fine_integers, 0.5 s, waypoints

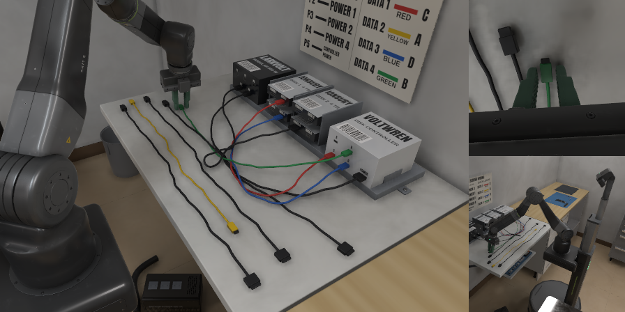R 500 398 15, 2 17 -99, 99 -13 0, 22. Base. Camera 114 -567 575, 41 69 -59, 86 -51 1
50037,39826,1513,-22694,-19949,-1927,2171,0,0,0

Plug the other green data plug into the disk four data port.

49990,39866,1524,-22696,-19951,-1926,0,-8,2,1
